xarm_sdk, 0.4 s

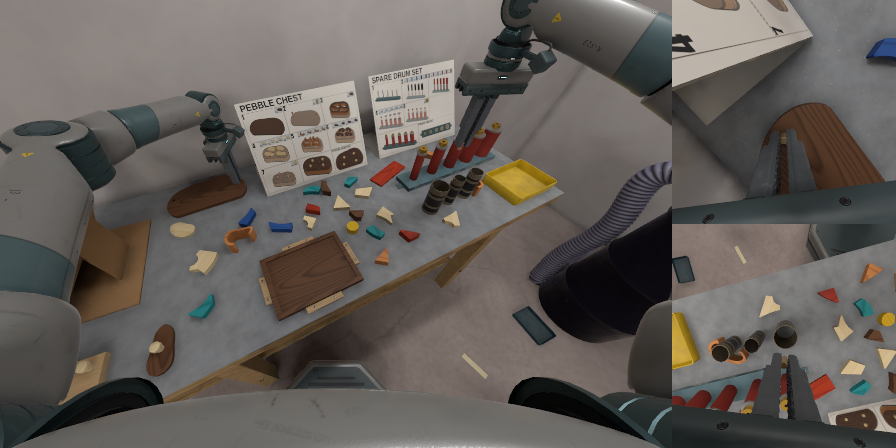R 656 -327 258, 0 0 -100, -6 100 0, 8. L 772 366 33, 0 0 -100, -100 7 0, 9. Base. Head 0 52. Camera 133 0 579, 62 0 -79, 0 -100 0
right.set_servo_cartesian([656.4, -327.3, 258.4, -179.9, 0.1, -176.4])
right.set_gripper_position(56)
left.set_servo_cartesian([772.1, 366.2, 33.0, -179.8, -0.2, -93.8])
left.set_gripper_position(57)
base.move(0.0, 0.0, 0.0)
head.move(0.0, 51.7)

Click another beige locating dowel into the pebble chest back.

right.set_servo_cartesian([656.1, -327.3, 258.4, -179.9, 0.1, -176.4])
right.set_gripper_position(0)
left.set_servo_cartesian([771.4, 366.7, 34.5, -179.8, -0.2, -93.8])
left.set_gripper_position(170)
base.move(0.1, -0.1, 0.0)
